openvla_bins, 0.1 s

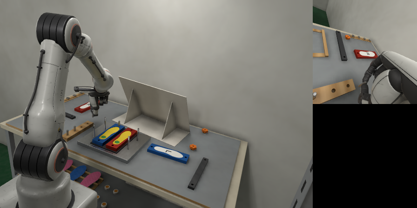R -337 53 1295, -13 88 45, -32 -47 82, 0, tips 24 53 154, 27 77 156, 9 64 89, -14 60 80, -31 59 72. Base. Camera 683, 11 -91 -39

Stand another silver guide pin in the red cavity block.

145 127 132 128 132 130 0 128 128 128 128 128 128 128 128 128 128 128 128 128 128 128 128 128 128
